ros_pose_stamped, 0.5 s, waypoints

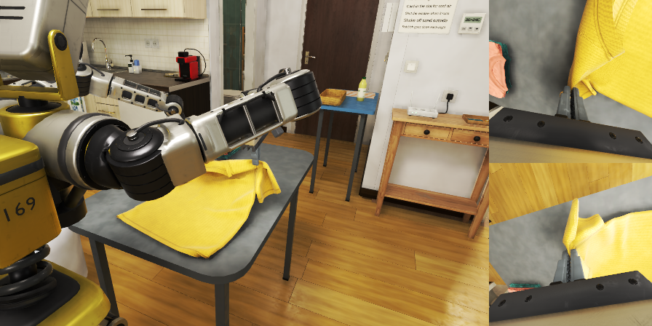R 551 -206 157, 23 0 -97, -97 1 -23, 4. L 578 82 106, 27 0 -96, -96 1 -27, 4. Base. Camera -270 -531 545, 83 37 -41, 42 -91 2
right_pose: {position: {x: 0.5515, y: -0.2062, z: 0.1572}, orientation: {x: -0.698, y: 0.706, z: -0.080, w: 0.082}}
right_gripper: {position: 0.0035}
left_pose: {position: {x: 0.5782, y: 0.0821, z: 0.1056}, orientation: {x: -0.698, y: 0.703, z: -0.096, w: 0.096}}
left_gripper: {position: 0.0039}
base: {forward: 0.0000, left: 0.0000, turn_left: 0.000}

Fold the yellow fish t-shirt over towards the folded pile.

right_pose: {position: {x: 0.5744, y: -0.2263, z: 0.1399}, orientation: {x: -0.695, y: 0.708, z: -0.091, w: 0.091}}
right_gripper: {position: 0.0000}
left_pose: {position: {x: 0.6060, y: 0.0583, z: 0.0684}, orientation: {x: -0.696, y: 0.700, z: -0.116, w: 0.115}}
left_gripper: {position: 0.0036}
